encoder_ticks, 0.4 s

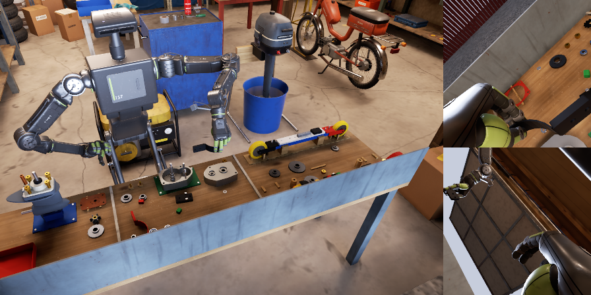R joints 19 56 -113 111 -121 -102 91, 239 -186 123, 100 3 -1, -1 49 87, 57, tips 15 11 125, 24 83 126, 7 83 126, -10 40 66, -21 39 60. L joints 100 64 -102 108 72 -53 37, 520 262 223, 0 -1 -100, -97 26 0, 0, tips 14 -42 124, 23 -53 126, 6 -54 125, -10 -43 56, -22 -41 51. Torso joints 440. Base. Camera 1454 -204 1089, -68 36 -64, 45 89 1
2267,2685,758,3311,671,890,3083,57,15,11,125,24,83,126,7,83,126,-10,40,66,-21,39,60,3181,2773,884,3277,2870,1444,2464,0,14,-42,124,23,-53,126,6,-54,125,-10,-43,56,-22,-41,51,440,0,0,2048

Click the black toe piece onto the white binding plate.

2267,2687,757,3310,670,887,3085,56,15,11,125,23,83,126,7,83,126,-10,40,66,-21,39,60,3183,2771,885,3280,2869,1442,2468,0,17,-59,118,22,-45,123,5,-47,121,-10,-43,56,-21,-41,51,440,28,109,2124
